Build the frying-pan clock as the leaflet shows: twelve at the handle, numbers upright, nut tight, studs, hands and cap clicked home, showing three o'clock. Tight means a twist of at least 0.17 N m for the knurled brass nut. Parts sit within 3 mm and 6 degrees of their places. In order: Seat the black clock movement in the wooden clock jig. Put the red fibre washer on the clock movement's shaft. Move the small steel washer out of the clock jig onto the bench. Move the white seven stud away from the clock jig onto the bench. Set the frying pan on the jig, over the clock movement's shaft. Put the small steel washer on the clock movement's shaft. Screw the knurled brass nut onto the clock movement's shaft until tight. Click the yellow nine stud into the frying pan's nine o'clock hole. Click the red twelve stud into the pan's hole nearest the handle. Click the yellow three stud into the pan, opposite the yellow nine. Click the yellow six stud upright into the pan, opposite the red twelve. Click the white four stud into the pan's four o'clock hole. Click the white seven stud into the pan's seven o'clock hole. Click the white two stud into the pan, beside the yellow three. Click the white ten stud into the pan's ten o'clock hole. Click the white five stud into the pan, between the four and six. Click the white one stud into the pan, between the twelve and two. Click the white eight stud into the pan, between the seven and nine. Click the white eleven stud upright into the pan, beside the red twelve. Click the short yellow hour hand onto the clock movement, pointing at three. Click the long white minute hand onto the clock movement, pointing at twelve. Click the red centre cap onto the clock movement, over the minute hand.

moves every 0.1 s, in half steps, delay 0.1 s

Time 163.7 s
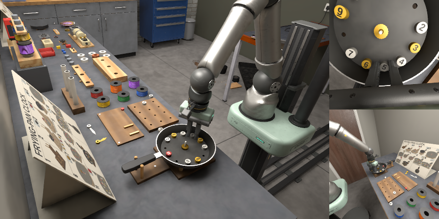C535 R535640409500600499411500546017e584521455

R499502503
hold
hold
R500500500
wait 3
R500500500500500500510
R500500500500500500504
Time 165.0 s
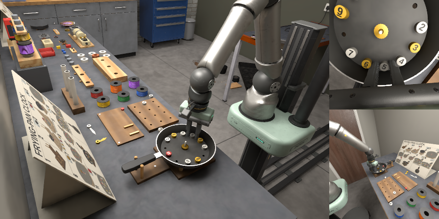C535 R535639409500600500411500546021e586521456

R491452511500502500508
R472464533500508500500
R452488558502516499500
R435504576499520498500
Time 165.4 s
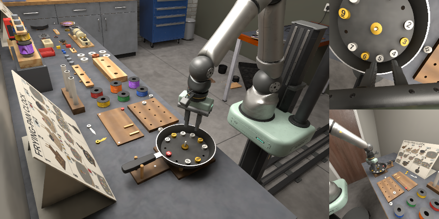C535 R530631415500600500413500550029e589519459

R428510586500522500500
R425510590500524500500
R426510587500524500500
R424510591500524500500
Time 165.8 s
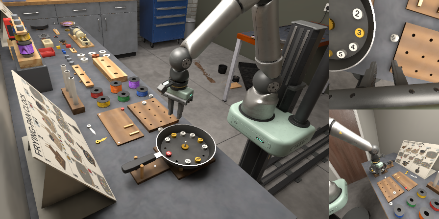C535 R515633434500600499423501564029e581522464

R425512590501524502500
R425512590501524502500
R424512588500524500500
R431516581500522500500
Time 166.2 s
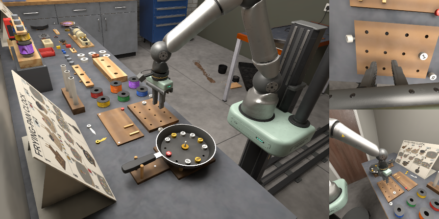C535 R500635451500600499435501576029e573525468

R443520569501518502500
R460522545501512502500
R478522524500508500500
R492514510
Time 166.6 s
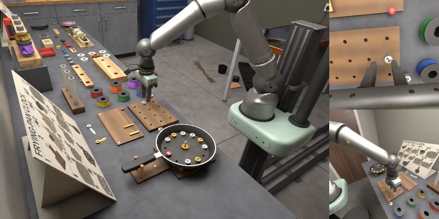C535 R487640467500600499446501584029e562532473

hold
hold
hold
R499508498
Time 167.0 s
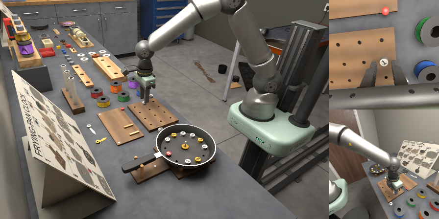C535 R487641468500600499447501585029e562533473

R499518498501500502500
R499522498
R502518499
R500512500502500499500
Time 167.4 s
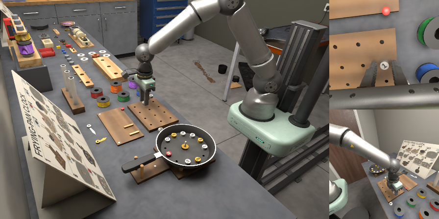C535 R486645468500600500447500585029e560534473

R500506500
hold
R500500500500500500470
hold
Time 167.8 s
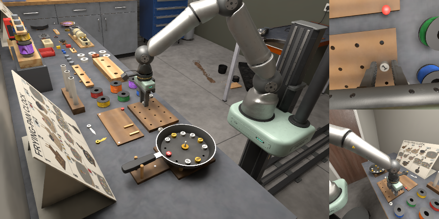C535 R486646468500600500447500585028e560534472

hold
hold
R500498500
R500486500
R501472497
